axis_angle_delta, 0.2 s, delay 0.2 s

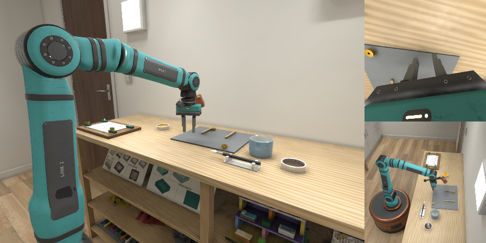R 626 118 914, 0 0 -100, -61 79 0, 35. Base. Camera 36 -621 1180, 58 78 -23, 80 -60 -2

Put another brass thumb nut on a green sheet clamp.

position: 4.8 -10.0 -0.6; rotation: -0.01 0.01 1.00 20.5
base: 0.0 0.0 0.0
